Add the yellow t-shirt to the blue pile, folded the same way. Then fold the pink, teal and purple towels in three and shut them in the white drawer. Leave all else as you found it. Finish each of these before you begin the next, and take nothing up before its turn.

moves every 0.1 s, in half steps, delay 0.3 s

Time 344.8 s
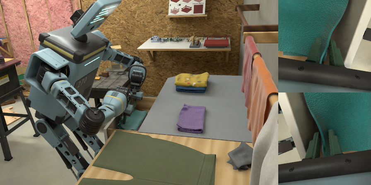C522 R462682600489596527594519471019e438633515 L474682638476596483406482529019e486630724

R513454495498500492500 L513454495498500490500
R510470498499500494500 L508470498
R502490500
L500500500
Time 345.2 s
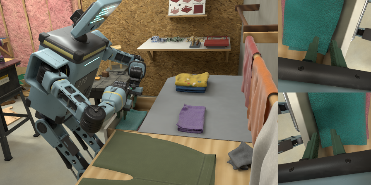C522 R464673599494597525595513471027e440628514 L476673637481597482405487529026e488627724

hold
R502498500 L502496500500500500503
R507482494500500498500 L507482494497500497500
R514466490499500496504 L514466490497500495500
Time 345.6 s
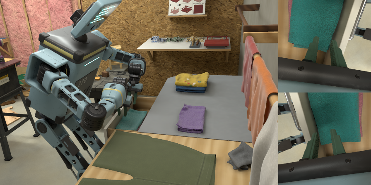C522 R464671599496597525595511471027e440628514 L476671637482597482405488529026e488627724

R519456487499500494500 L517456485499500494500
R523452484496500493504 L522452482499498494505
R528452481496500493500 L526452479498498492500
R532456478498500492500 L530456478498500490500
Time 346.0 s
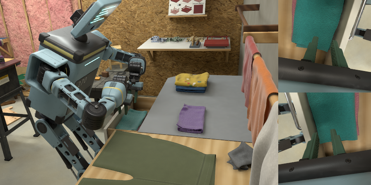C522 R466666598498597525595509471031e442624513 L478666636485597480405491530029e491625722

R536464472498500492500 L535464475498500492500
R540472470499500494504 L540472470499500494503
R547476466499500494500 L547476464499500494500e523484468
R554478460499500494500 L552478460499500494500
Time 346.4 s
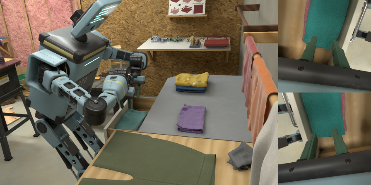C522 R473656593504597523596503471033e443618511 L484656631491597479404498529034e495621717

R559480456499500494500e499472486 L559478456499500494500
R565482453496500493503 L565480453496500493503
R568482450496500493500 L568482450496498493500
R571482447499500494500 L569482448498498492500
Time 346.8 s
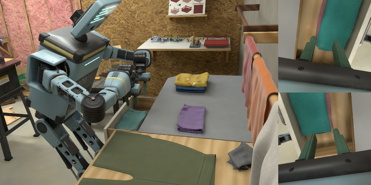C522 R483651585508597521596499471037e443613508 L495651623495597478404502529037e500618708

R573486447499500494500 L571486447499500494500
R573490447498500492503 L574488449498500492504
R572494449498498492500 L572492451498500492500
R570494452498500492500 L568496452498500492500
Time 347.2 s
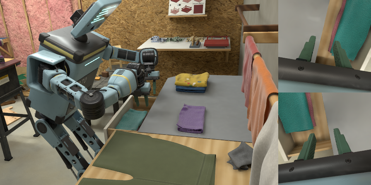C522 R498647574512597520596494471040e443609507 L509646612500597476404507528040e504616697

R567496456499500494500 L567500455
R564502459499500494500 L564502457497498495500
R563508462e516488517 L563506462497498495500
R559512463497500497500 L559514465499500494500
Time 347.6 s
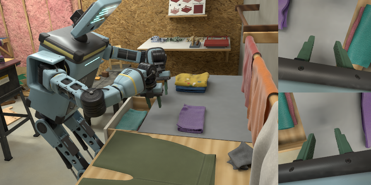C522 R514645563517597519595489472043e445607508 L525645602504597475405511529044e507613686

R555516466499500494500 L555518466
R551520467 L552520469499500496500
R549520471499502496500 L549520471499500496500
R545520474497500497500 L545522474499500496500
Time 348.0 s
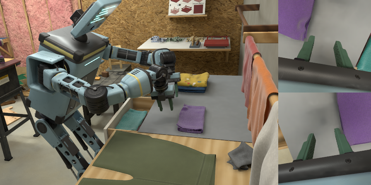C522 R527647555519597518595487472043e449605512 L538647593507596474405514528044e507612676

R540520478497500497500 L540520478499500496500
R533516482 L534518481
R520508489 L520510489
R507502496500500498500 L505502497500498498500
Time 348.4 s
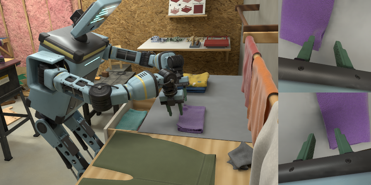C522 R537652548521596517595484472043e453606518 L548651587508596474405516528044e506610667

L500500500
R498500500
hold
hold
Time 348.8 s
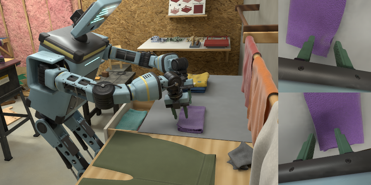C522 R541654546522596517595483472043e454606520 L552653585510596474405517527044e506610664

R500506500 L500504500
R500514500 L500514500
R500522500 L500524500500502500500
R500528500 L498528500
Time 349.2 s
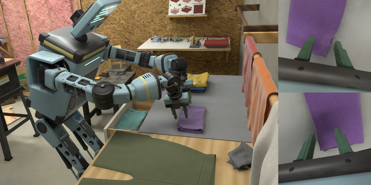C522 R540654546522596517595483472043e454606520 L552654585510596474405517527044e505610664

R500530500 L498530500500500502500
R500530500502500501500 L499530502
R500528500 L500528500
R500526500 L500526500
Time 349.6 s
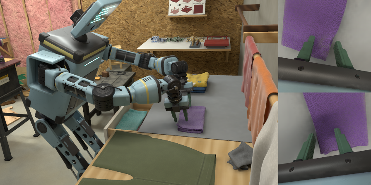C522 R540660546522596517595483472043e453609520 L552659585509596474406517528044e505613664

R500520500 L498520500
R500516500 L498516500
R500514498 L500514500
R500512498 L498512500
